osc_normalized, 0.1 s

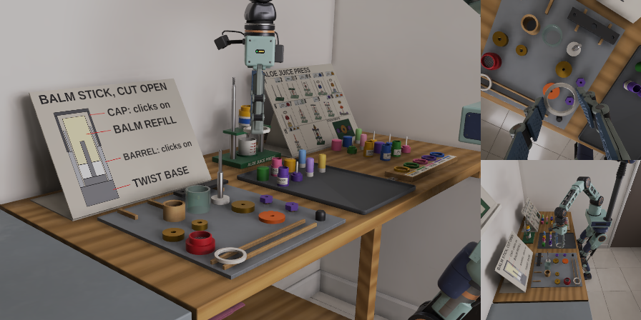R 421 473 216, 0 1 -100, 69 -73 -1, 56. Base. Camera -335 1356 441, 65 -72 -26, -74 -67 1

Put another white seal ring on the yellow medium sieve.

[0.089, -0.102, 0.058, 0.000, 0.000, 0.000, 0.32, 0.000, 0.000, 0.000]
